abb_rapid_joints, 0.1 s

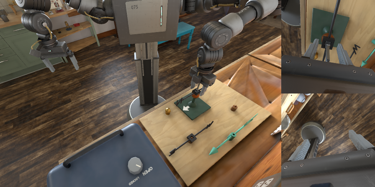R joints -20 129 20 128 -62 25 148, 380 -429 302, 0 0 -100, 0 -100 0, 110. L joints 107 31 -118 118 -66 4 -67, 463 224 152, 0 0 -100, 88 48 0, 52. Torso joints 841. Camera 936 -57 679, -67 -2 -74, 5 100 -7
T_ROB_R: MoveAbsJ [-20.0,128.8,19.8,128.4,-62.2,24.5,148.2], vmax, fine, tool0;
T_ROB_R: g_MoveTo 110.0;
T_ROB_L: MoveAbsJ [106.7,30.8,-118.4,117.8,-66.2,3.8,-67.3], vmax, fine, tool0;
T_ROB_L: g_MoveTo 51.7;
Set_torso [841.2];

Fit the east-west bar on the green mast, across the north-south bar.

T_ROB_R: MoveAbsJ [-20.2,128.8,19.7,128.2,-62.2,24.5,148.1], vmax, fine, tool0;
T_ROB_L: MoveAbsJ [107.9,28.3,-117.3,111.1,-67.3,8.3,-70.4], vmax, fine, tool0;
